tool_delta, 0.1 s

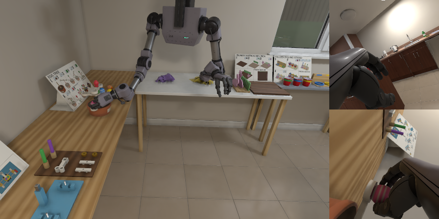R -443 614 1142, -86 42 29, -32 1 -95, 37, tips 15 19 124, 23 71 126, 5 71 125, -12 43 56, -28 39 51. L 347 438 1005, 7 77 -63, -32 62 72, 41, tips 15 -19 124, 23 -75 126, 5 -74 125, -11 -40 66, -27 -38 59. Base. Camera 733, 2 48 88, 100 -4 0

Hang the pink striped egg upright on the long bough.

R500500500500500500495t500501500i500500500m500500500r500500500l500501500 L500500500500500500501t500500500i500499500m500499500r500500500l500500500 B500500500
